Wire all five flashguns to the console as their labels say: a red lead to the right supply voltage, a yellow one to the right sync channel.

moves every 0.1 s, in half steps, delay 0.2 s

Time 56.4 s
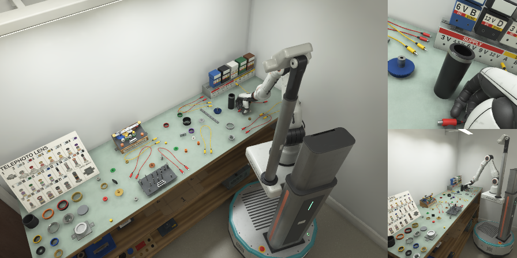C545 R568824609479597492465500594005t525547654i526586656m508561605r486557594l470556584e606676528

Rt499504501i500496501
R502502499i500495500
R503502498500500500500t500504500i500495500
Rt500503500i500495500m501501500
R501500497t500499499i500498499
R501502497t501503498i501495497m501501497r500500497l500500498
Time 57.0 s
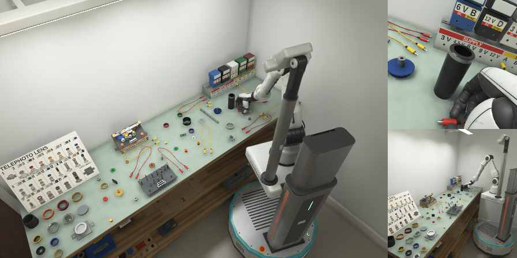C545 R568824609479597492465500594000t524551655i526582657m508561605r486557594l470556584e606676528

Rt501508496i501492495m500500495r500500496l500500496
Rt501509496i501491495r500500496l501501496
Rt500508497i501493497m500500495r500500496l501501496
Rt500505499i501496499m500500496r500500496l501501497
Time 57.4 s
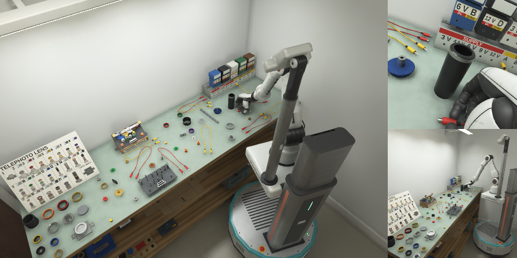C545 R568824609479597492465500594000t525552653i526579655m509562601r486557590l470556581e606676528

R502500499t500503499i501497499m500500496r500501496l500501497
R502502499t500504498i501496498m500500496r500501496l500501497
Rt500506498i501494498m500500496r499501496l500501497
Rt500507497i501494497m500500496r499501496l500501497
